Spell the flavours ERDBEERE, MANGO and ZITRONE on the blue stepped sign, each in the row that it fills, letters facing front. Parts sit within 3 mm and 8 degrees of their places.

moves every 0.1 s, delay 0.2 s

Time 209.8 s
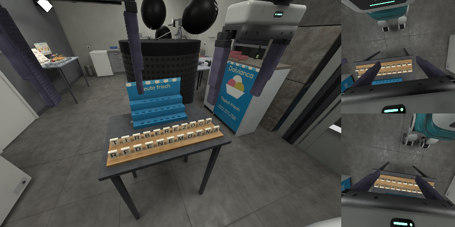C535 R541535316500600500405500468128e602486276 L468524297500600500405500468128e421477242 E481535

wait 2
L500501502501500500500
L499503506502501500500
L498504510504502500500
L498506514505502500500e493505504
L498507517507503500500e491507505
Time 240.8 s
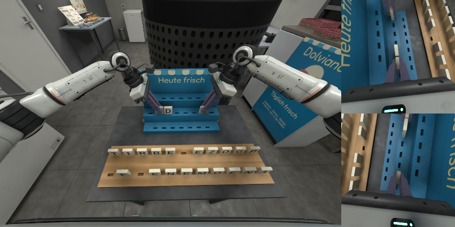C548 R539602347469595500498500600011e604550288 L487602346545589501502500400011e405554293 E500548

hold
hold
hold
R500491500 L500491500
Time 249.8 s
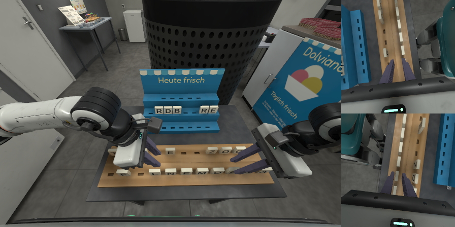C548 R557609282469595500499499600028e637540236 L488603285531595501502501400028e393554286 E500548

R500507500 L499524499
L500514500
hold
L500501500
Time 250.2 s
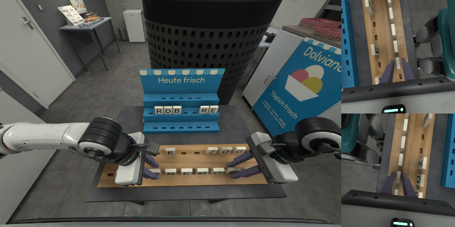C548 R557617281469595500498500600028e637542237 L486616280531595501502500400028e391561281 E500548

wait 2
R500499500500500500472 L500500501500500500472
hold
R500500500
hold
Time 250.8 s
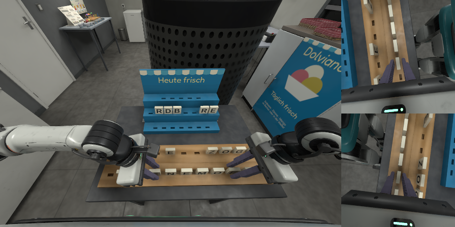C548 R557617281469595500499500600028e637542237 L486617281531595501502500400028e391562281 E500548

hold
hold
R500500500 L500499500
R500498500 L500498500
R500490500 L500490500
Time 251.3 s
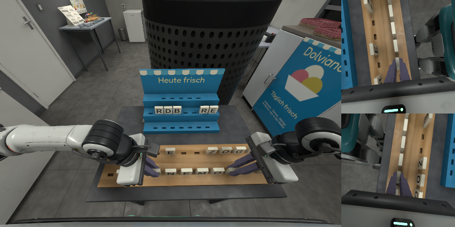C548 R557617282469595500499500600011e637542237 L486617281531595500502500400011e391562281 E500548

R500478500 L500479500
R498466504 L499468504
R494457512 L498459510
R488459523 L496460521
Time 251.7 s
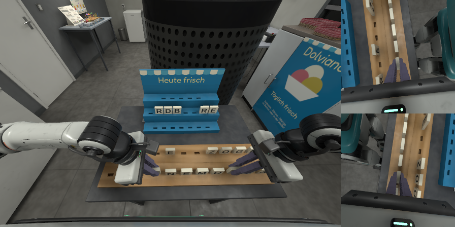C548 R557612282469595500499500600011e637541236 L486612281531595501502500400011e391559282 E500548

R482470535 L494468534
R477480544e480510556 L492478544
R475487547 L491485549
R475490548 L490489550
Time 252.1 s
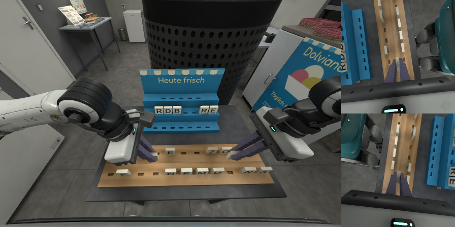C548 R552596291469595500498500600011e634543249 L485596290531595501502500400011e391550285 E500548

R475491548 L490491550
R475491548 L490491550
R475492548 L491491550
R477493549 L491492550
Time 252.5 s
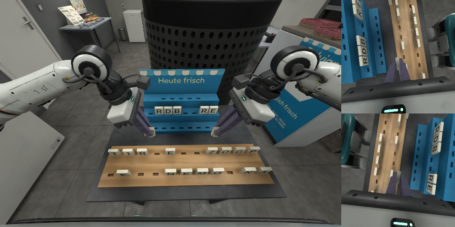C548 R541591311469595498498501600011e622547271 L480591311531595500501499400011e392548286 E500548

R479494550 L492494551
R484500549 L494501548
R491510546 L497511542
R497518534 L499518530
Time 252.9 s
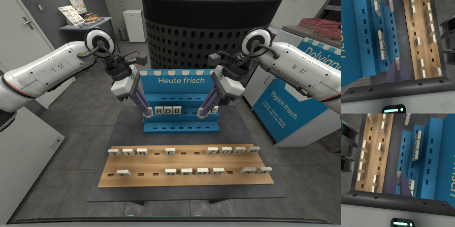C548 R531588332469595498498501600011e606546287 L477588333531595499501499400011e398545290 E500548

R500521518 L500521515
R501518506 L500517504
R501512501 L501511501
R501506500 L500505500
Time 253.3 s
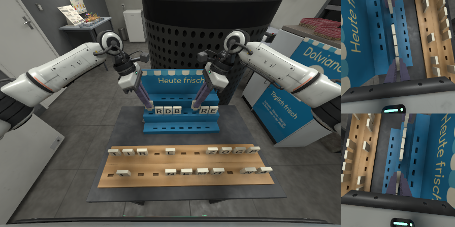C548 R528594347469595499498501600011e597547292 L476594346531595500502499400011e404547293 E500548

L500502500
hold
hold
R500502500 L500502500
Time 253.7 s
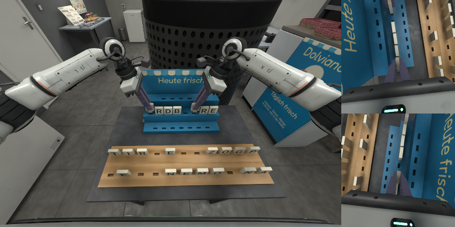C548 R528597347469595500499500600011e598549292 L476597346531595501502500400011e404548293 E500548

R500504500 L500504499
R500507500 L500506499
R500508500 L500508500
R501511500 L499511500
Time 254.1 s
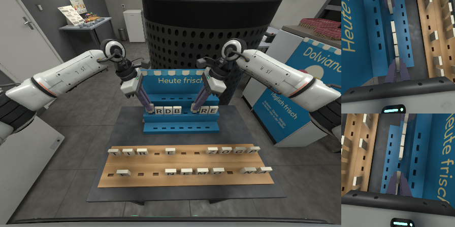C548 R528598347469595500499500600011e598549292 L476598346531595501502500400011e403549293 E500548

R501512500 L499512500
R500507500 L500507500
R500502500 L500502500
hold
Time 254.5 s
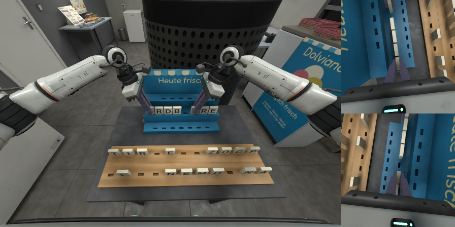C548 R529602347469595500498500600011e598551291 L476603346531595500502500400011e403551293 E500548

hold
R500502500500500500517 L500501500500500500517
hold
hold
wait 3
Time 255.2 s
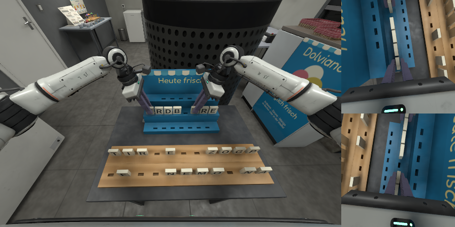C548 R529603347469595500499500600026e598551291 L476603346531595501502500400028e403551293 E500548

R500490500 L500490500
R500475500 L500474500
R502466492 L503465493
R507468479 L507468479
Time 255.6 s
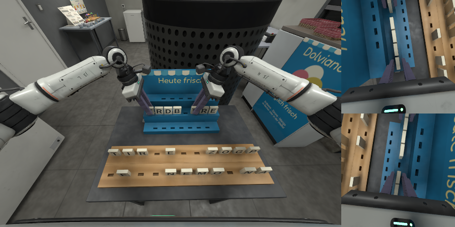C548 R529601347469595500499500600028e598551291 L475601346531595501502500400028e403550292 E500548

R515480467 L513481466
R521496458 L519497458
R526510456e537503469 L524510454e494505496
R528515457 L526516455
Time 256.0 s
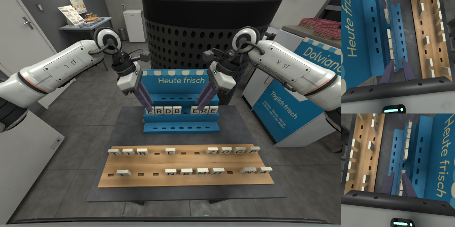C548 R532589339469595500499499600028e605546288 L479589338531595501502501400028e401546292 E500548

R529517457 L527517457
R529517457 L527518457
R529520459 L526520458
R528523461 L525525460
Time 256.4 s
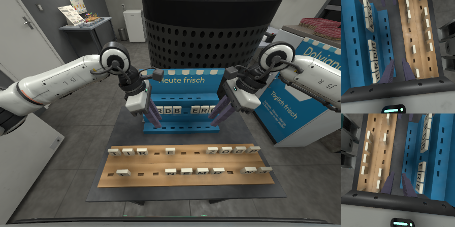C548 R544594320469595501499499600028e621547273 L489594318530595501502501400028e401548292 E500548

R523528468 L519531471
R513534481 L510536484
R505533492 L503534494
R502526498 L501526499
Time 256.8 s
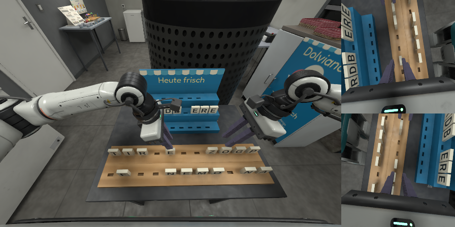C548 R555604304469595501499499600028e632547253 L500605302530595501502501400028e406555293 E500548

R501516500 L500516501
hold
R500501500
L500500500
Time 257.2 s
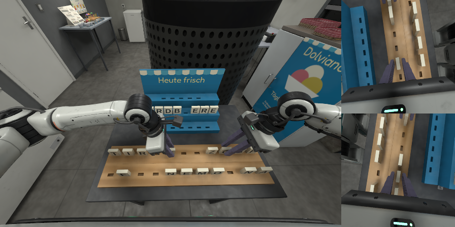C548 R557615302469595500498500600028e632549250 L501617301531595501502500400028e406561291 E500548

hold
R500500500500500500472 L500500500500500500472
hold
hold
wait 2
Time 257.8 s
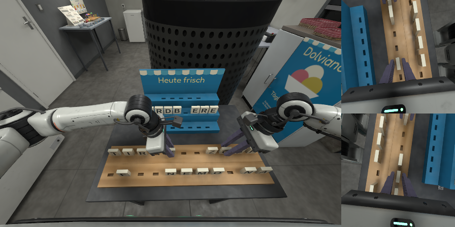C548 R557615302469595500498500600019e632549250 L501617301531595501502500400028e406561291 E500548

hold
hold
L500498500
L500491500
L500480500
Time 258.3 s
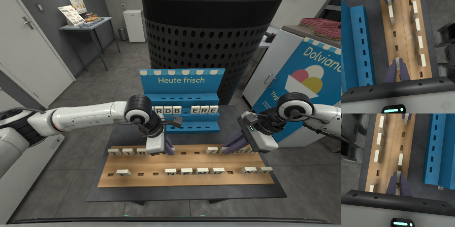C548 R557615302469595500499500600011e632549250 L501617301531595501502500400011e406561291 E500548

L502469502
L504460507
L509459516
L515465526
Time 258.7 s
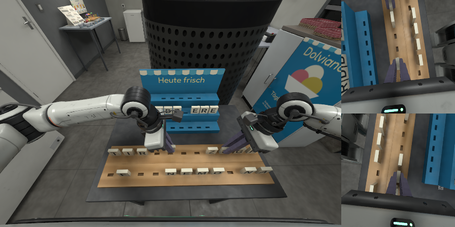C548 R557615302469595500498500600011e632549250 L501609301531595501502500400011e406557293 E500548

L520473534
L522481539
L523486542
L523487542
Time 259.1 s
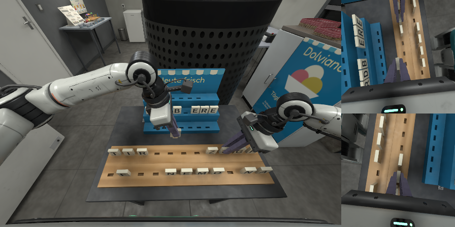C548 R557615302469595500499500600011e632549250 L507594311530595500502500400011e415548298 E500548

L521489543
L519493546
L513501544
L505511539
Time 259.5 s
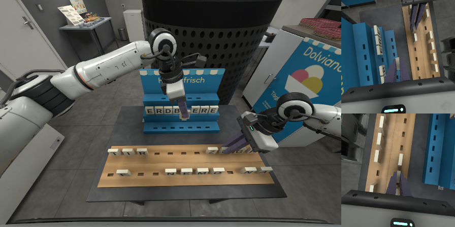C548 R557615302469595500499500600011e632549250 L516588330530595499501499400011e429543302 E500548

L501518528
L499521514
L499518505
L499511501
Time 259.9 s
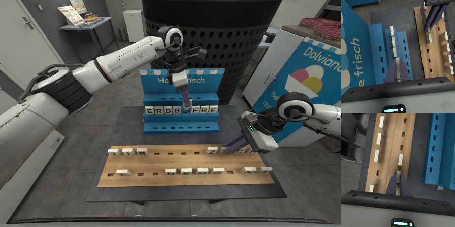C548 R557615302469595500498500600011e632549250 L520591345531595500501499400011e439542303 E500548

L500505500
hold
hold
hold
